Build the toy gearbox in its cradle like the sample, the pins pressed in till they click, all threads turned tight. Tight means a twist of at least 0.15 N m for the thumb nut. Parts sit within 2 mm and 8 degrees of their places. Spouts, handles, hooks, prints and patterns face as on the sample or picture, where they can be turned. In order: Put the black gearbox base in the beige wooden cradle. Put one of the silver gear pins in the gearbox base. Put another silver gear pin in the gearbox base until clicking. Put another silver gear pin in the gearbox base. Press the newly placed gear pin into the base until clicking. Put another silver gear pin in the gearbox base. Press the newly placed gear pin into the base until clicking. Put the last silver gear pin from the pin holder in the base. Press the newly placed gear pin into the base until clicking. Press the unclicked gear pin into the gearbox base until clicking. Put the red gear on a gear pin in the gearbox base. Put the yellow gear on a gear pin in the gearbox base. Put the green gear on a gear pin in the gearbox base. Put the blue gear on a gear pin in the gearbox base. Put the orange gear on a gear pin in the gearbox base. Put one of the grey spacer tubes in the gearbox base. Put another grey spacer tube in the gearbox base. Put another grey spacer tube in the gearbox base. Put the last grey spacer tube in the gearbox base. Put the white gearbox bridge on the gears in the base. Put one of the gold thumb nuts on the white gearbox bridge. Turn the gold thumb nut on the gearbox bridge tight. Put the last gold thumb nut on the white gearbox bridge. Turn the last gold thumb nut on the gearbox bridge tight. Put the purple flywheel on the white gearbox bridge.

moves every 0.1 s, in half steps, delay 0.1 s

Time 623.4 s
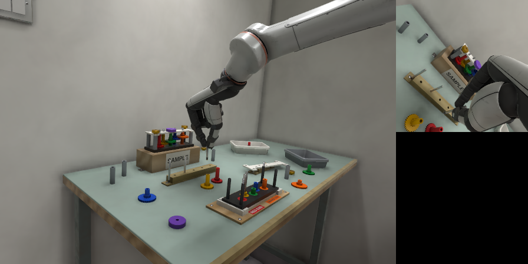C509 R513534416514595529425491565000t521555676i524576678m509562591r486558581l469559573e609457316

R578478422498496499500
R575480425496496498500m500501499r500502499
R571482428496496498500
R565484436496496498500
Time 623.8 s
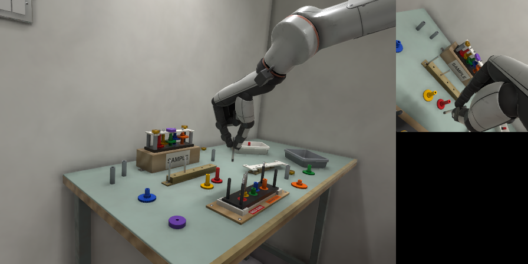C509 R529529400512595529423491563000t521555676i524576678m509564589r486560580l469559572e627455300

R552486448496496498500
R538490463
R526492475
R512496488
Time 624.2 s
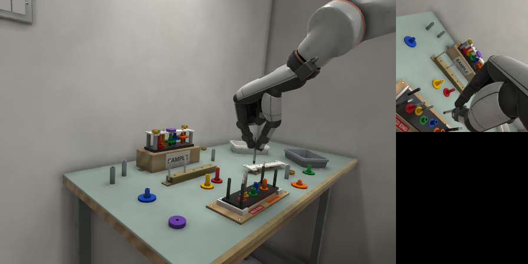C509 R539526390512595529421491561000t521555676i524576678m509564589r486561580l469559572e640457289

hold
hold
hold
hold
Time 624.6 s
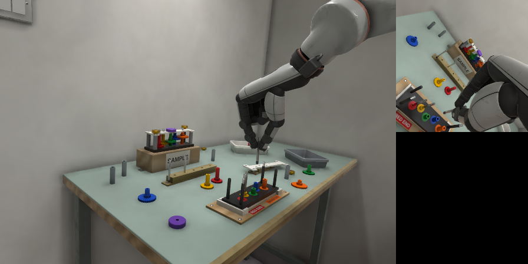C509 R540526389512595528421492561000t521555676i524576678m509564589r486561580l469559572e641457288

hold
R502500501
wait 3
R501518503
R500536504
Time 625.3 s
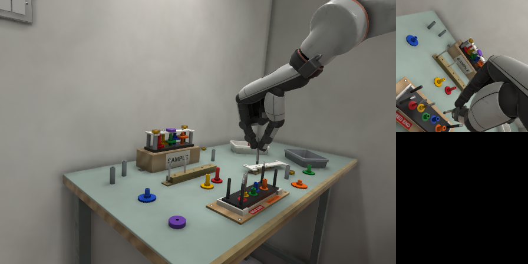C509 R540526389512595528421492561000t521555676i524576678m509564589r486561580l469559572e641457289

R500552504
R500556500
R501548498
R504534497
